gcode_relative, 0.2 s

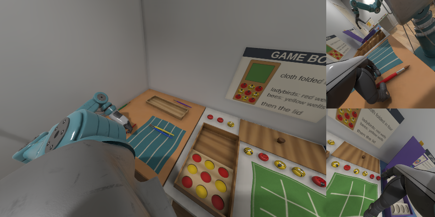R 571 -101 207, 0 0 -100, 100 0 0, 96, tips 15 -12 123, 21 106 124, 4 106 125. L 160 530 11, 7 -10 -99, -63 77 -12, 13, tips 17 -27 106, 18 -66 108, 6 -44 74. Base. Head 60 38. Camera 140 74 505, 39 68 -62, 86 -50 0

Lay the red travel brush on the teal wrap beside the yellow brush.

T2 G91 G1 X0.0 Y0.0 Z-2.7 A0.2 B-0.1 C-0.3 S10.5
T2 M100 (thumb) 0.0 -2.5 0.1
T2 M100 (index) 0.0 2.5 0.0
